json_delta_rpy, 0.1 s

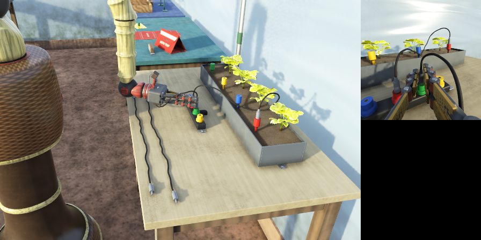R 646 -300 84, 70 -71 -9, -71 -70 1, 12. Base. Camera -36 -1260 670, 47 73 -50, 84 -54 2

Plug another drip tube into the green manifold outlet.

{"arm": {"position": {"x": -0.2, "y": 0.3, "z": -2.0}, "grip": 0.00}}
